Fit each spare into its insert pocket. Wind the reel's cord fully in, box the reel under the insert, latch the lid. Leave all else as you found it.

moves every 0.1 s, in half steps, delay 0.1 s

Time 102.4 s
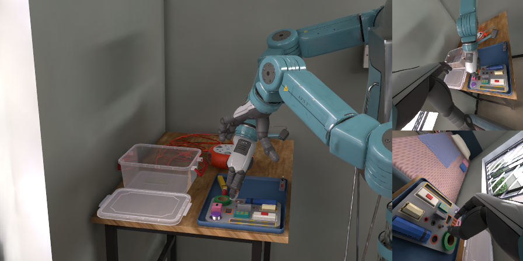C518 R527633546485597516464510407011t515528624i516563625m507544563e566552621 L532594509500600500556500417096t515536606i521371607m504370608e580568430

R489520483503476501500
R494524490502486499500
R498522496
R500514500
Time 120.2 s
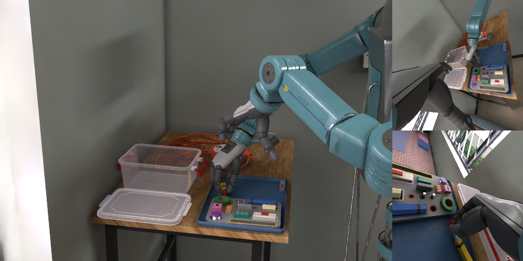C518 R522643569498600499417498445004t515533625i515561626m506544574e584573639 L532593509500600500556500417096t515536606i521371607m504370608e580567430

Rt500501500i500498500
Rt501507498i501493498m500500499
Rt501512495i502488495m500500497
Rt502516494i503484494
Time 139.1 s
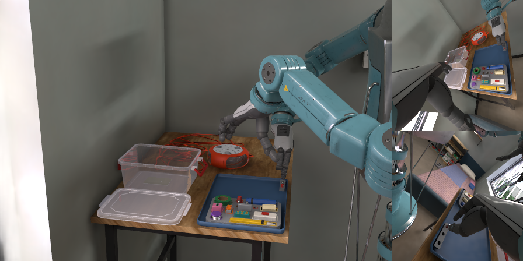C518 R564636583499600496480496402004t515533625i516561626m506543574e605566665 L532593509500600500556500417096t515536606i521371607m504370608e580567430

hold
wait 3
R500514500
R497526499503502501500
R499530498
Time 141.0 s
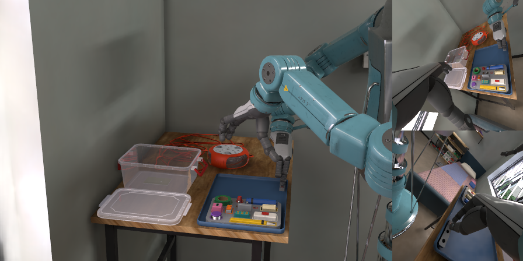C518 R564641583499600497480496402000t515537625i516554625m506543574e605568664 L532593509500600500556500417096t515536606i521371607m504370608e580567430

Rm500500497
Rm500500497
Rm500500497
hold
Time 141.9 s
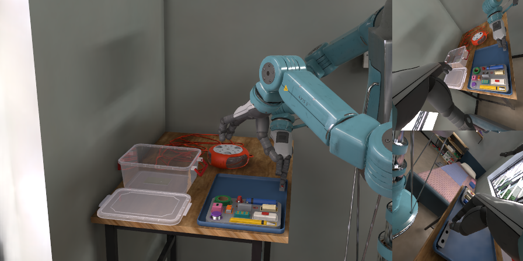C518 R564640583499600497479497402000t515538624i516554626m507544566e605568664 L532594509500600500556500417096t515536606i521371607m504370608e580567430

R493448488503498501500
R475462461511492500500
R460482430521486498500
R449494408525484498500e392506402
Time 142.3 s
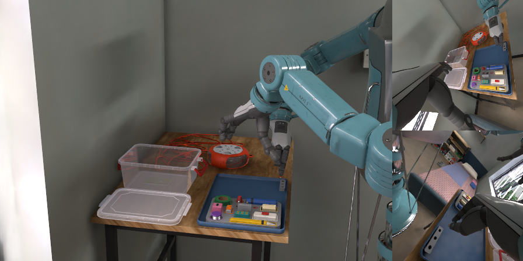C518 R561632578499600502483501401000t515538624i516554626m507545565e601566663 L532593509500600500556500417096t515536606i521371607m504370608e580567430

R445498404528482499500
R445500404528482499500
R448500405527482497500
R452500414523484499500
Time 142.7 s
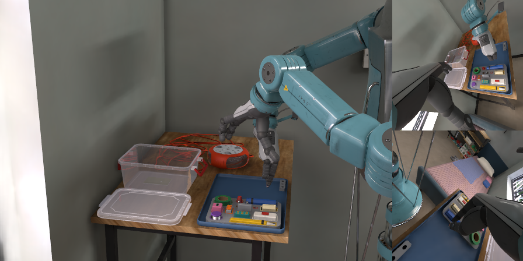C518 R549631559500598522496522402000t515538624i516554626m507545565e579566639 L532593509500600500556500417096t515536606i521371607m504370608e580567430

R460502428520486501500
R474514452513492501500
R486528471507496501500
R495532487503498501500
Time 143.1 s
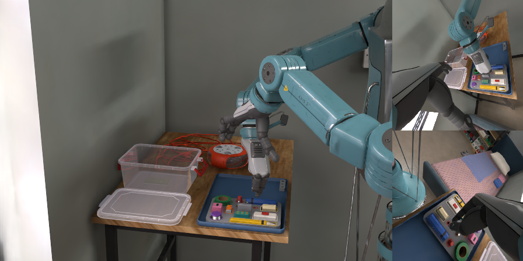C518 R542633547499594534504534406000t515538624i516554626m507545565e570565616 L532593509500600500556500417096t515536606i521371607m504370608e580567430

R498526496
R500514500
hold
hold
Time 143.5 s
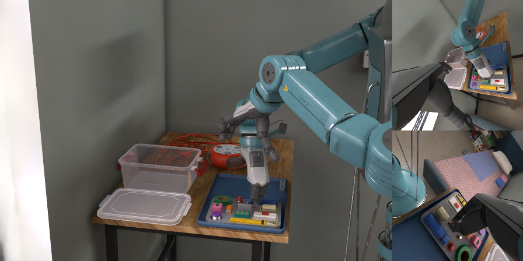C518 R541638545498594535505535406000t515538624i516554626m507545565e571567612 L532593509500600500556500417096t515536606i521371607m504370608e580567430

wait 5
R501502502500498500500
R501504502
R500506500
hold
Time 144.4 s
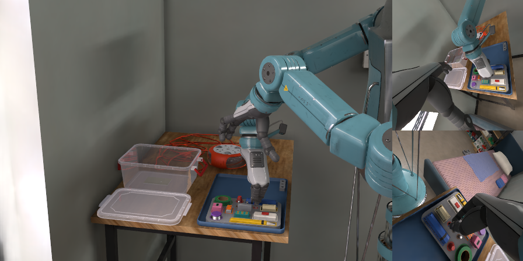C518 R541638546498594534506535406000t515538624i516554626m507545565e571567612 L532593509500600500556500417096t515536606i521371607m504370608e580567430

R500504500
R500504500
R501502497
R500502496
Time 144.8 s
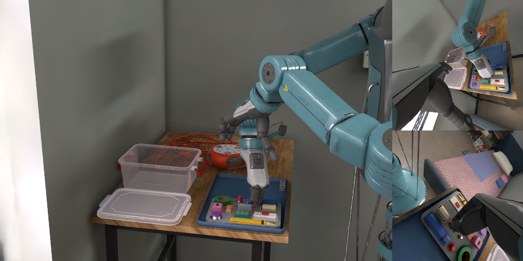C518 R541639546497594534506535406000t515538624i516554626m507545565e571567612 L532593509500600500556500417096t515536606i521371607m504370608e580567430

R500502496498500501500
R500500500491500499500
R500500504482500499500
R499500509471500497500
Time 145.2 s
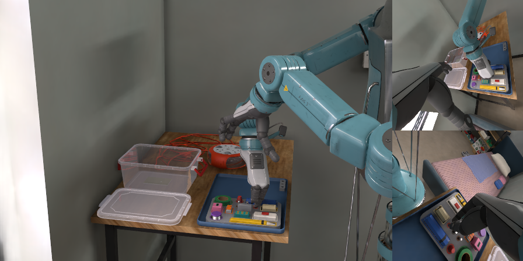C518 R541639545498595530506531405000t515538624i516554626m507545565e571568613 L532593509500600500556500417096t515536606i521371607m504370608e580567430

R499500513464500497500
R500502515462500496500
R499504513464500497500e527522545
R498506512476500499500
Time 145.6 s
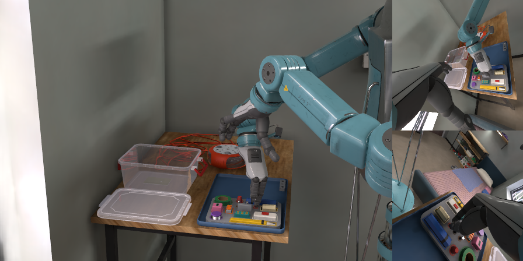C518 R541639547500600506506506400000t515538624i516554626m507545565e576573623 L532593509500600500556500417096t515536606i521371607m504370608e580567430

R499506507487502499500t500506499i501491497
hold
hold
hold
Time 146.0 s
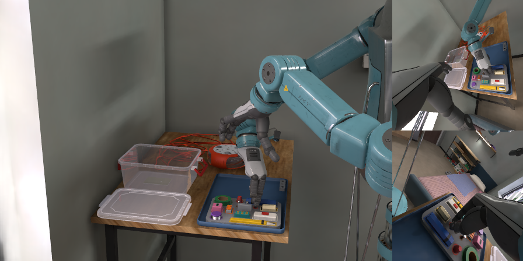C518 R541640547500600497505497400000t514537625i516553626m507545565e579575627 L532594509500600500556500417096t515536606i521371607m504370608e580567430

Rt501506498i501494498
Rt500502499i500498499
Rt500499500i500501500
Rt500499500i500501500
Rt500498500i500502500
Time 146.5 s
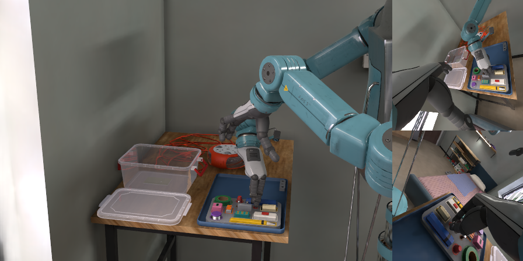C518 R541640547500600497505497400000t514536625i516554626m507545565e579575627 L532593509500600500556500417096t515536606i521371607m504370608e580567430

Rt500497500i500502500
Rt500494500i499507500m500500501
Rt501497500i499506500m500500502
Rt501500500m500497505
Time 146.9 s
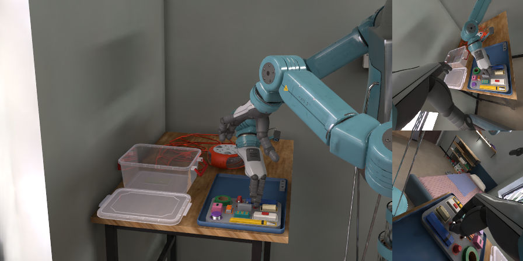C518 R541640547500600497505497400003t514533625i516557626m507545565e579575627 L532593509500600500556500417096t515536606i521371607m504370608e580567430

Rm500498505
Rm500499504
Rm500500502
Ri500499500m500500502
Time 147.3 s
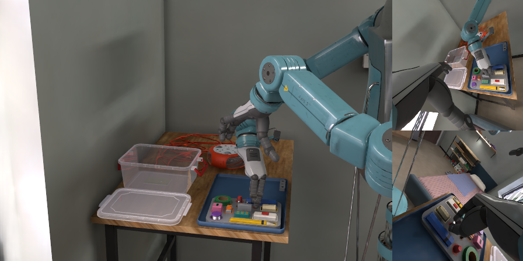C518 R541640547500600497505497400005t515532625i515561626m507543571e579575627 L532593509500600500556500417096t515536606i521371607m504370608e580567430

Rm500500502
R500498500
R500480500m500501502
R501462502t500499500i500501500
R500462504500512500500t500494500i500507500
R500474506500524500500t500488500i500513500
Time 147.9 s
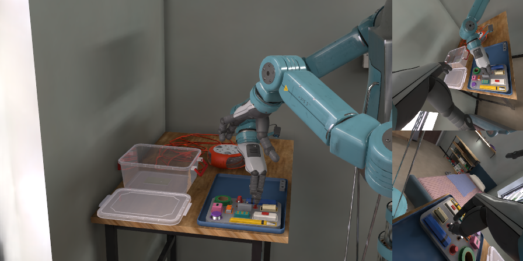C518 R541636547500600497505497400004t515532625i515561626m507543574e579574628 L532593509500600500556500417096t515536606i521371607m504370608e580567430

R501486508500532500500t500487500i499513500
R504494509500536500500
R504498509499538498500
R502498510499538498500i500501499
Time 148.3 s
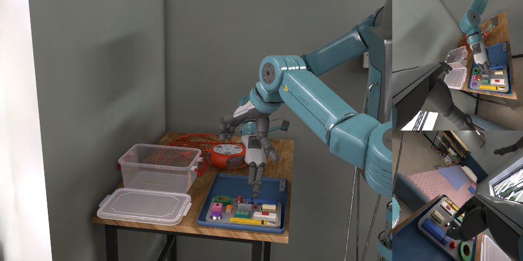C518 R541633549499600497484497401024t515520625i515574626m507543574e581573634 L532593509500600500556500417096t515536606i521371607m504370608e580567430

R502498510500536500500
R502498510500536500500
R503498507500538500500
R502498510500538500500
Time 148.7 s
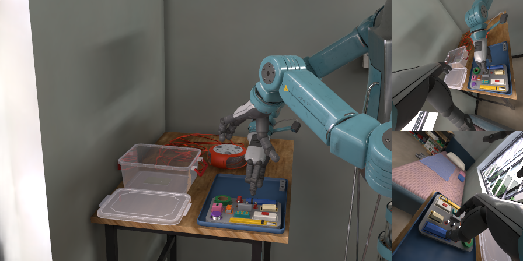C518 R542632551499600497458497409026t515518625i515575625m507543574e585576638 L532593509500600500556500417096t515536606i521371607m504370608e580567430

R504498509502538499500e519518503
R502496510502536499500
R501496508500536500500
R504498509500538500500
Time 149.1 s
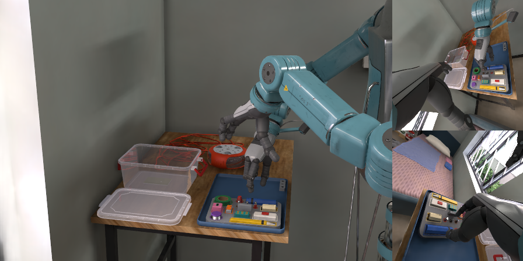C518 R542632553499600498435498424026t515518625i515575625m507543574e589580639 L532593509500600500556500417096t515536606i521371607m504370608e580567430

R504498509500538500500
R501498508500538500500
R501496508500536500500
R502498510502536499500
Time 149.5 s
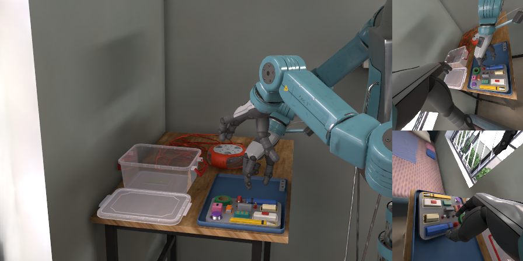C518 R543631555498600498417498445026t515518625i515575625m507543574e594585637 L532593509500600500556500417096t515536606i521371607m504370608e580567430

R502498510502536499500
R502498510500538500500
R502498510501538502500
R503498507502536499500e505514476
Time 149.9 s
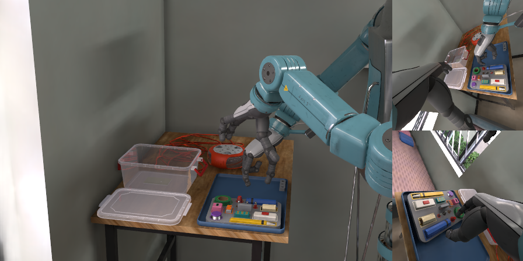C518 R543630558499600499405498469026t515518625i515575625m507543574e597590633 L532593509500600500556500417096t515536606i521371607m504370608e580567430

R503498507502534499500e501512476
R501498508502532499500e503512477
R500498506500526500500e503510481
R502498504500518500500
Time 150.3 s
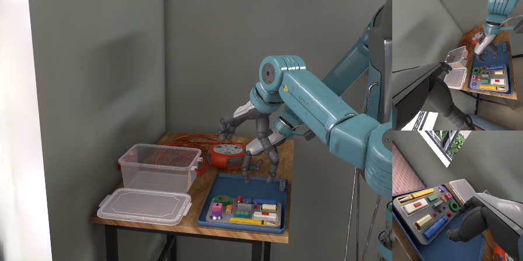C518 R544630559499600500400499494026t515518625i515575625m507543574e598593628 L532594509500600500556500417096t515536606i521371607m504370608e580567430

hold
hold
hold
hold
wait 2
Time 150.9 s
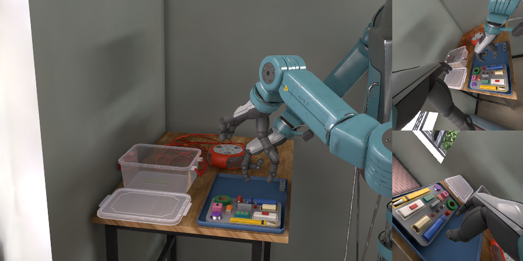C518 R544630560499600500400499502026t515518625i515575625m507543574e598594626 L532593509500600500556500417096t515536606i521371607m504370608e580567430

hold
Re508506494
Re524518484
Re536526477
Re535526475
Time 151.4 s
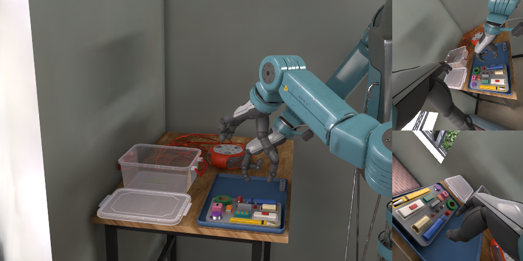C518 R544630560499600500400499502026t515518625i515575625m507543574e601595625 L532593509500600500556500417096t515536606i521371607m504370608e580567430

hold
hold
hold
hold
R494498522
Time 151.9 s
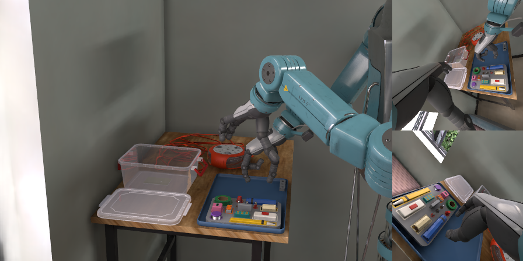C518 R544630560499600500400499502026t515518625i515575625m507543574e605599622 L532594509500600500556500417096t515536606i521371607m504370608e580567430

R487496548
R483492579
R481490595
R478490604
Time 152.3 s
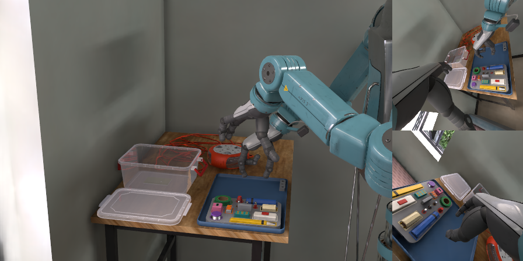C518 R542629569499600500400499502026t515518625i515575625m507543574e607597629 L532593509500600500556500417096t515536606i521371607m504370608e580567430

R477490607
R475490608
R477490607
R478494609500502500500e521458567
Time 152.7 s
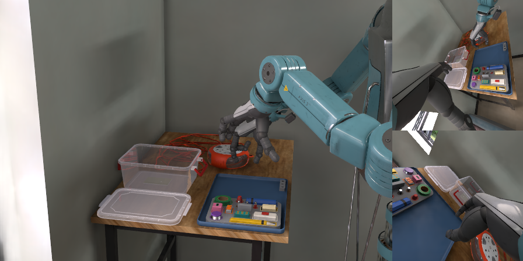C518 R537627591499600500400499502026t515518625i515575625m507543574e611591645 L532593509500600500556500417096t515536606i521371607m504370608e580567430

R478496609500504500500e523458562
R478498609500506500500e524460553
R480502608500508500500e523462547
R482504603500508500500
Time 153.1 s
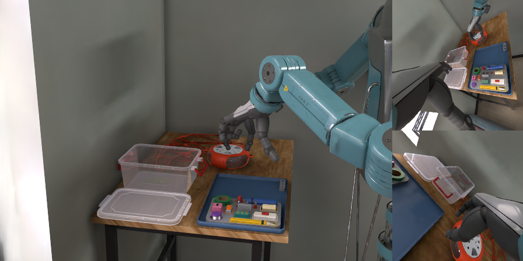C518 R533626614499600500400499504026t515518625i515575625m507543574e616583658 L532593509500600500556500417096t515536606i521371607m504370608e580567430

R483504596501508502500
R485504580503506501500
R489504563502504499500
R490502545500504500500
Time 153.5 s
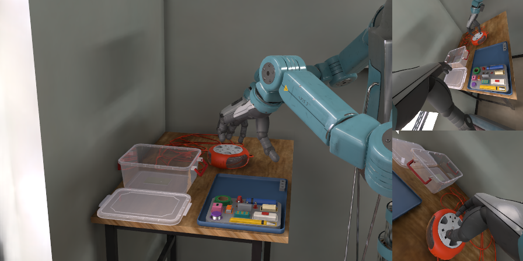C518 R530626634498600500400498509026t515518625i515575625m507543574e620576664 L532593509500600500556500417096t515536606i521371607m504370608e580567430

R495502530
R499500513
R500500504
hold
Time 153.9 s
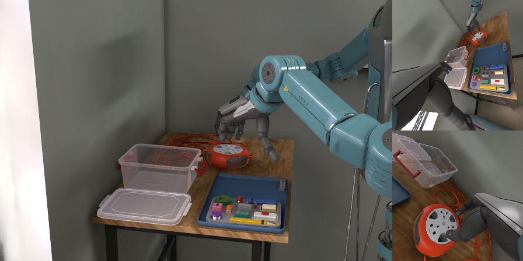C518 R528627641499600500401498511026t515518625i515575625m507543574e621575666 L532593509500600500556500417096t515536606i521371607m504370608e580567430

hold
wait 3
R502516504
R500530506
R500532506
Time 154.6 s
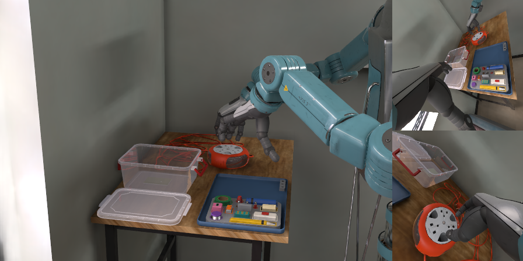C518 R528629642499600500401499511026t515518625i515575625m507543574e621575666 L532593509500600500556500417096t515536606i521371607m504370608e580567430

R500526504
R501522502
R500520500
R500518500
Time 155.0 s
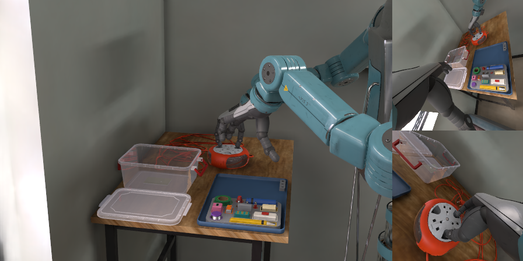C518 R528634643499600500401499511026t515518625i515575625m507543574e622577664 L532593509500600500556500417096t515536606i521371607m504370608e580567430

R500516500
R500510500
hold
hold
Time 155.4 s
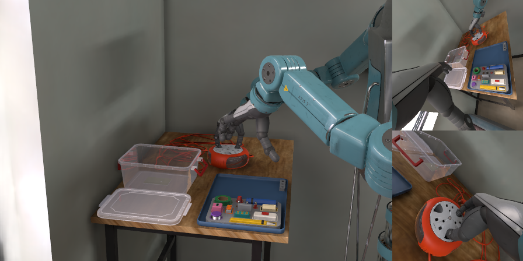C518 R528637642499600500401499511024t515520625i515575625m507543574e621578663 L532593509500600500556500417096t515536606i521371607m504370608e580567430

Rt500503499i500498500
Rt500506500i500496501
hold
Ri500495500
Rt499501499i500497499
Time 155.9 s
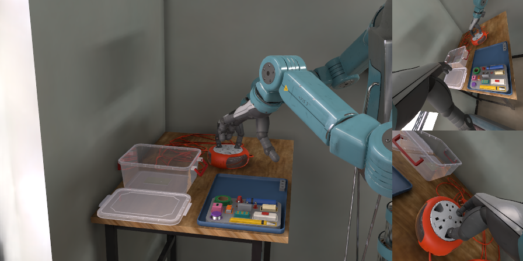C518 R528637642499600500401499511019t515523625i515572626m507543574e622578663 L532593509500600500556500417096t515536606i521371607m504370608e580567430

Rt501512497i502486497m500500499
Rt502525492i503475492m500500497
Rt503533488i505469488
Rm500500497
Rt502525492i502476492m500500497
Rt503517496i495483495m500500497
